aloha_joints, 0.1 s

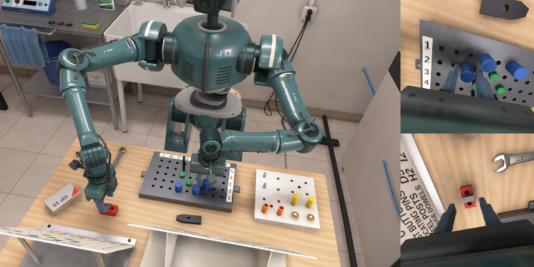R joints 102 33 -125 76 -72 66 -54, 552 -239 45, 0 0 -100, -100 0 0, 49. L joints 70 26 -83 104 -107 93 -102, 407 60 29, 0 0 -100, 3 -100 0, 34. Torso joints 419. Base. Camera 1059 107 874, -72 -9 -68, -16 99 5
[1.228, 0.455, -1.448, 1.823, -1.872, 1.616, -1.773, 0.31, 1.783, 0.576, -2.179, 1.323, -1.258, 1.151, -0.945, 0.45, 0.419, 0.000, 0.000, 0.000]

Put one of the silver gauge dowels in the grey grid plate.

[1.258, 0.464, -1.425, 1.847, -1.835, 1.648, -1.764, 0.31, 1.784, 0.576, -2.179, 1.323, -1.258, 1.150, -0.945, 0.45, 0.419, 0.000, 0.000, 0.000]
